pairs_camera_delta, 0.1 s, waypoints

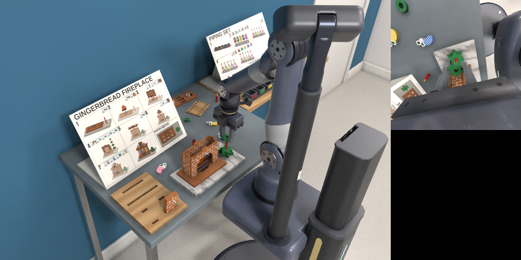R 121 26 1473, -1 77 64, 70 45 -55, 33. Base. Camera 1060, 0 -77 -63

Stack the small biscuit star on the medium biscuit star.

position x=+2 y=+7 z=+7 rotation rx=-0.3 ry=+0.4 rz=-0.2 grip=-4
